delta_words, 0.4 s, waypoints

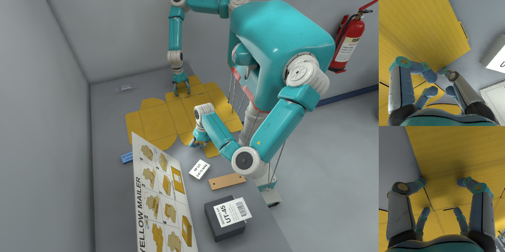R -92 871 1045, 10 99 -8, 77 -12 -62, 79, tips 0 -46 123, 46 0 123, 0 46 123, -46 0 123. L 6 878 639, -8 99 -7, 46 -2 -89, 6, tips 0 0 123, 20 0 91, 0 -20 91, -20 0 91. Base. Camera 891, -4 75 66, 100 6 0

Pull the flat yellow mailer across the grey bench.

R right 44 down 1 near 24 tipaway 0 close 1t500501501i500500500m500500500r500500500 L right 47 down 4 near 26 tipright 1 open 11t500511505i500500500m500500500r500500500
